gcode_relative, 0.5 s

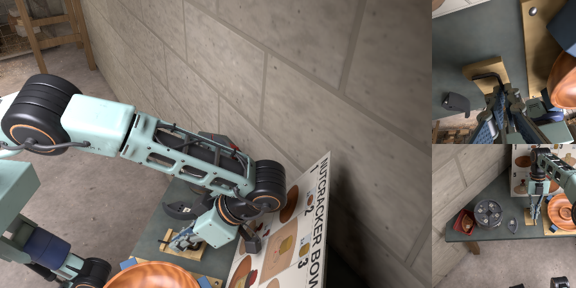R 507 29 34, -61 9 -79, -14 -99 -1, 4. Base. Camera 670 -415 674, -14 77 -62, 99 16 -1

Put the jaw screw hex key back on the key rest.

G91 G1 X0.0 Y-0.1 Z-3.6 A0.0 B0.0 C0.0 S0.0
